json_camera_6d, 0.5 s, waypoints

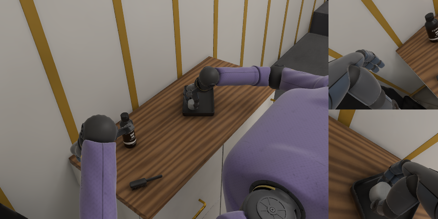R 117 -25 1289, 8 78 62, -42 -53 74, 31, tips 17 16 105, 26 63 106, 7 63 106. L -180 140 814, 8 78 62, 75 35 -55, 83, tips 17 11 104, 26 -92 107, 7 -92 107. Camera 822, -8 -78 -62
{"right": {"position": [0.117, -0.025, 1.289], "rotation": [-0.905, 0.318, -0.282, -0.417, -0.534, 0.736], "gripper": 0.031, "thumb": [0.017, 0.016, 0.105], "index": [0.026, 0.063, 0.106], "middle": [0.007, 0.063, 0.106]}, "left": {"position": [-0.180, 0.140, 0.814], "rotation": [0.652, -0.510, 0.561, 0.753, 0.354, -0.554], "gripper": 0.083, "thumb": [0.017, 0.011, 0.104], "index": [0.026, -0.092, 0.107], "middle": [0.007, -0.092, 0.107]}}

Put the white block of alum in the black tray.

{"right": {"position": [0.118, -0.014, 1.297], "rotation": [-0.901, 0.324, -0.289, -0.425, -0.524, 0.738], "gripper": 0.017, "thumb": [0.019, 0.046, 0.096], "index": [0.026, 0.043, 0.099], "middle": [0.007, 0.052, 0.103]}, "left": {"position": [-0.180, 0.140, 0.814], "rotation": [0.653, -0.508, 0.562, 0.753, 0.355, -0.554], "gripper": 0.083, "thumb": [0.017, 0.011, 0.104], "index": [0.026, -0.092, 0.107], "middle": [0.007, -0.092, 0.107]}}
